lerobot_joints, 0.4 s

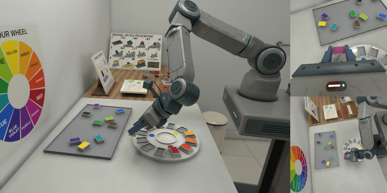R joints -3 64 57 111 66 -77 131, 541 304 90, 68 -15 -72, -21 -98 1, 36. Torso joints 536. Base. Camera 421 924 463, 13 -92 -37, -99 -16 4
{"j1.pos": -3.3, "j2.pos": 63.8, "j3.pos": 57.4, "j4.pos": 111.3, "j5.pos": 66.5, "j6.pos": -77.4, "j7.pos": 131.0, "grip.pos": 33, "t1.pos": 535.8, "forward.pos": 0.0, "left.pos": 0.0, "turn_left.pos": 0.0}

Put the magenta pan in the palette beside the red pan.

{"j1.pos": -8.6, "j2.pos": 64.9, "j3.pos": 58.1, "j4.pos": 120.2, "j5.pos": 66.3, "j6.pos": -83.3, "j7.pos": 140.9, "grip.pos": 29, "t1.pos": 535.9, "forward.pos": 0.1, "left.pos": 0.0, "turn_left.pos": 0.0}
